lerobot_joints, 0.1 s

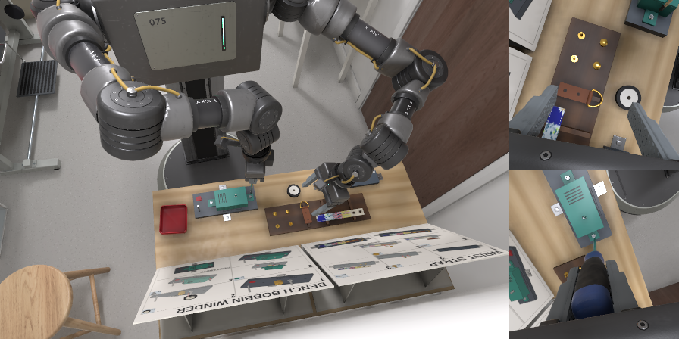R joints 103 -16 -106 95 -69 11 126, 390 100 190, 0 0 -100, -97 24 0, 29. L joints 63 54 -75 107 -68 -1 -131, 462 265 95, 1 -42 -91, -100 -2 0, 82. Torso joints 772. Base. Camera 753 -26 1002, -41 15 -90, 24 97 5
{"right_j1.pos": 103.0, "right_j2.pos": -16.5, "right_j3.pos": -105.7, "right_j4.pos": 95.5, "right_j5.pos": -69.3, "right_j6.pos": 10.8, "right_j7.pos": 126.1, "right_grip.pos": 26, "left_j1.pos": 63.1, "left_j2.pos": 54.2, "left_j3.pos": -75.3, "left_j4.pos": 107.2, "left_j5.pos": -67.9, "left_j6.pos": -0.7, "left_j7.pos": -131.2, "left_grip.pos": 75, "t1.pos": 772.3, "forward.pos": 0.0, "left.pos": 0.0, "turn_left.pos": 0.0}

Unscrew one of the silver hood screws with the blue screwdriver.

{"right_j1.pos": 102.6, "right_j2.pos": -16.4, "right_j3.pos": -106.1, "right_j4.pos": 95.3, "right_j5.pos": -69.1, "right_j6.pos": 10.4, "right_j7.pos": 125.8, "right_grip.pos": 1, "left_j1.pos": 63.1, "left_j2.pos": 54.1, "left_j3.pos": -75.3, "left_j4.pos": 107.1, "left_j5.pos": -67.9, "left_j6.pos": -0.7, "left_j7.pos": -131.3, "left_grip.pos": 75, "t1.pos": 772.3, "forward.pos": 0.0, "left.pos": 0.0, "turn_left.pos": 0.0}
